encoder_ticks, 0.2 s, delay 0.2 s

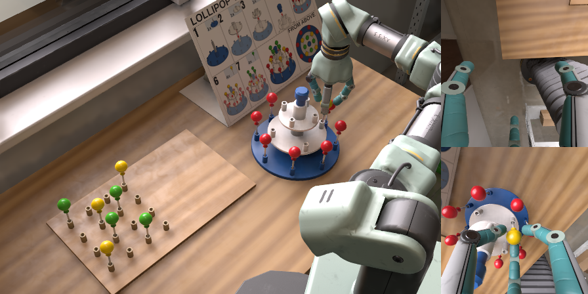R joints 102 113 -99 89 -132 113 -33, 172 -707 901, -2 0 -100, -88 47 1, 32, tips 0 -24 146, 20 12 146, -21 12 146. L joints 115 41 -89 113 -108 122 -59, 414 180 1103, 0 0 -100, 0 -100 0, 142, tips 0 82 147, 71 -41 147, -71 -41 147. Torso joints 338. Base. Camera 87 348 1887, 21 -64 -74, -95 -31 0
3209,3329,917,3055,544,3331,1674,32,0,-24,146,20,12,146,-21,12,146,3358,2518,1032,3328,821,3436,1378,142,0,82,147,71,-41,147,-71,-41,147,338,0,0,2048

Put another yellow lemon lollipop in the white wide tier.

3180,3327,976,3058,537,3371,1656,35,0,-26,146,22,13,146,-21,12,146,3358,2519,1032,3328,821,3436,1378,142,0,82,147,71,-41,147,-71,-41,147,338,0,0,2048
